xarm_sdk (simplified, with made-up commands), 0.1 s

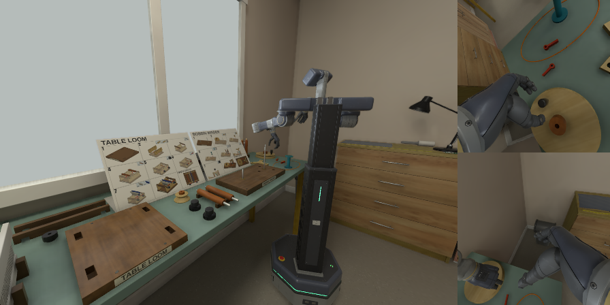R 505 45 388, 28 51 -82, 85 -52 -3, 96, tips 15 -12 123, 21 106 124, 4 106 125, -13 107 122, -28 104 102. L 539 258 125, 19 29 -94, 43 83 35, 57, tips 15 -10 124, 24 -83 125, 7 -83 125, -10 -40 66, -21 -39 59. Base. Camera -1249 393 438, 96 18 -21, 18 -98 0
right.set_servo_cartesian([504.9, 45.4, 387.9, -177.8, -35.2, 57.2])
right.set_gripper_position(850)
right.move_thumb(14.9, -12.0, 123.1)
right.move_index(21.1, 105.6, 124.2)
right.move_middle(3.9, 106.3, 125.3)
right.move_ring(-12.6, 106.7, 121.6)
right.move_little(-28.2, 104.4, 102.2)
left.set_servo_cartesian([539.3, 257.9, 125.1, 159.6, 1.8, 151.9])
left.set_gripper_position(508)
left.move_thumb(14.9, -10.5, 124.4)
left.move_index(23.7, -82.7, 125.3)
left.move_middle(6.5, -83.0, 125.4)
left.move_ring(-9.8, -39.8, 66.4)
left.move_little(-21.0, -39.3, 59.3)
base.move(0.0, 0.0, 0.0)

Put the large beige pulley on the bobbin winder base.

right.set_servo_cartesian([504.4, 45.6, 388.0, -177.8, -35.3, 57.3])
left.set_servo_cartesian([539.5, 257.4, 119.5, 159.3, 0.0, 150.7])
left.set_gripper_position(510)
left.move_thumb(15.1, -10.1, 124.4)
left.move_index(23.7, -82.9, 125.3)
left.move_middle(6.8, -82.8, 125.4)
left.move_ring(-9.8, -40.0, 66.0)
left.move_little(-20.6, -39.3, 59.3)
base.move(0.1, 0.0, 0.0)
